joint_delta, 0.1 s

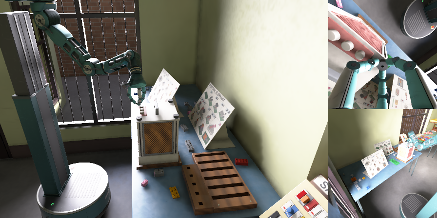R joints 15 37 77 -31 -88 -132, 578 -191 1055, 0 0 -100, -36 93 0, 20, tips 0 -18 151, 16 9 151, -16 9 152. Torso joints 828. Base. Camera 741 -1306 1565, -2 90 -44, 100 2 -1

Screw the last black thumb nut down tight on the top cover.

R488534436437436648513t500535475i459477461m543475458
